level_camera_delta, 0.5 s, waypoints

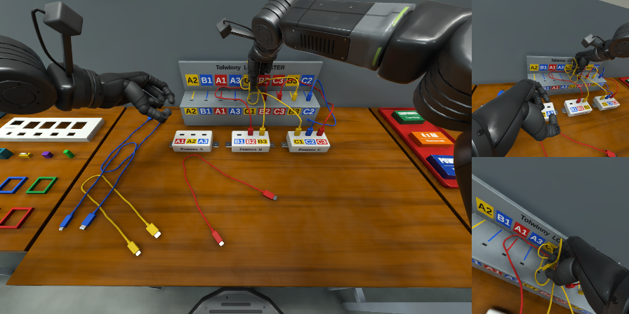R 50 278 534, -8 100 5, 4 -5 100, 0, tips 10 37 124, 18 53 126, 7 45 62, -10 43 56, -22 41 51. L -137 230 329, 70 71 5, 6 0 -100, 16, tips 17 -25 107, 17 -68 108, 7 -44 74, -10 -40 66, -22 -39 60. Base. Head 0 36. Camera 420, 0 77 64, 100 0 0

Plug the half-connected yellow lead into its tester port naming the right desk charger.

R501461492496506502500t507516495i501484494m500500500r500500500l501499500 L513502499501496500501t500500500i500500500m500500500r500500500l500500500 B500500500 E499500
